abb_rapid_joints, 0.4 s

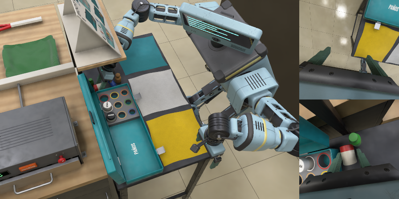R joints 131 31 -103 83 79 -58 -122, 691 -151 24, 46 15 -87, 2 -99 -16, 46. L joints 25 114 29 106 119 -101 27, 406 439 229, 0 0 -100, 0 -100 0, 110. Torso joints 306. Base. Camera 819 783 1278, -23 -51 -83, -94 35 5
T_ROB_R: MoveAbsJ [130.6,31.1,-103.3,83.2,78.9,-57.5,-121.6], vmax, fine, tool0;
T_ROB_R: g_MoveTo 45.7;
T_ROB_L: MoveAbsJ [25.5,114.1,29.1,105.8,119.0,-101.1,26.7], vmax, fine, tool0;
T_ROB_L: g_MoveTo 110.0;
Set_torso [305.5];
Set_base [0.0,0.0,0.0];

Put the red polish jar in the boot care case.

T_ROB_R: MoveAbsJ [130.5,31.2,-103.3,83.5,78.3,-57.1,-121.0], vmax, fine, tool0;
T_ROB_R: g_MoveTo 41.7;
Set_base [0.0,-0.1,0.0];
